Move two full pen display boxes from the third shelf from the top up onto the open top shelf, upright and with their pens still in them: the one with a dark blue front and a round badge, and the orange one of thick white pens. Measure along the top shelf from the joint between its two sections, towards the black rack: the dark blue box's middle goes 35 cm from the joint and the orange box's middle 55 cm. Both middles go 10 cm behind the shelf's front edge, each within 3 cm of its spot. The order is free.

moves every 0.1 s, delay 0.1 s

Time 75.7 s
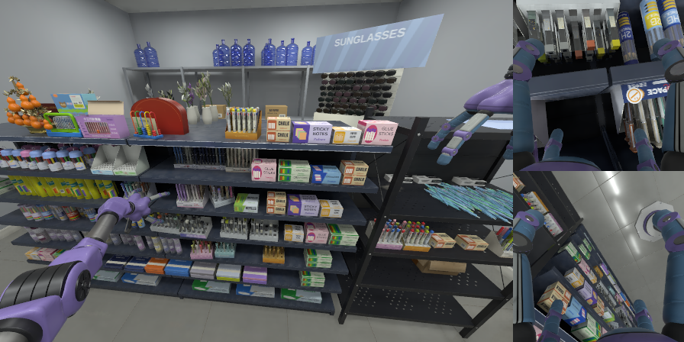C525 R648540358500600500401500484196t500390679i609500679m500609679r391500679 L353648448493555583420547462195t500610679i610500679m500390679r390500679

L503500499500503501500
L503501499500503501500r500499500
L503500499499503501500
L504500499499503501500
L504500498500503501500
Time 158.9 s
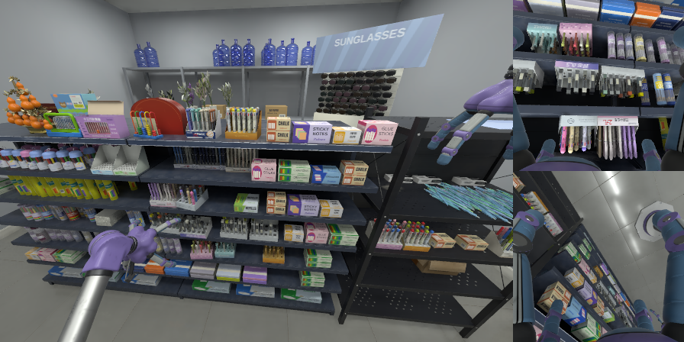C525 R648540358500600500401500484196t500390679i609500679m500609679r391500679 L388657392497571570432550447195t500629666i629500666m500372666r371500666

done
